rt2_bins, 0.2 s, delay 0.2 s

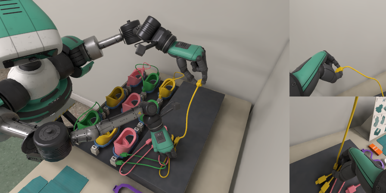R 649 123 28, 23 40 -89, 64 -75 -17, 16, tips 15 25 124, 15 69 125, 6 43 74, -10 40 66, -22 39 59. L 677 172 364, 50 1 -87, -87 -1 -50, 4, tips 16 -33 124, 16 -59 125, 7 -45 62, -10 -43 56, -22 -42 51. Base. Camera 776 -330 740, -37 64 -67, 86 51 0

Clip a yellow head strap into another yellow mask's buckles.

0 128 128 128 128 128 128 229 128 132 128 128 124 128 128 128 128 128 128 128 128 128 128 128 128 128 128 128 128 254 128 127 128 128 128 128 128 128 128 128 128 128 128 128 128 128 128 128
